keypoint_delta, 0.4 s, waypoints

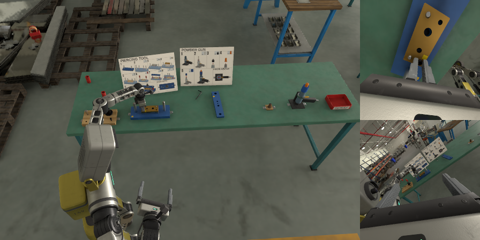R -105 1018 435, 4 20 98, 92 36 -11, 110. L -279 1446 1227, 2 100 0, 26 0 -96, 12. Base. Camera 1518, -1 79 61, 100 1 0

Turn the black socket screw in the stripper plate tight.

R500500500 L500500500484500512517499488 B500500500
